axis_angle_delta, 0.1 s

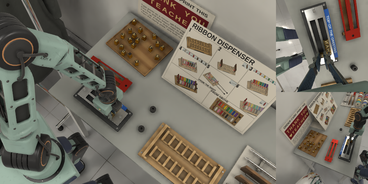R 325 39 56, 1 0 -100, 96 26 1, 14. Camera 171 -299 1129, 25 30 -92, 81 -59 3

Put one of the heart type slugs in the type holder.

position: 0.0 0.0 -0.1; rotation: 0.27 -0.73 0.63 0.1; gripper: 0.8
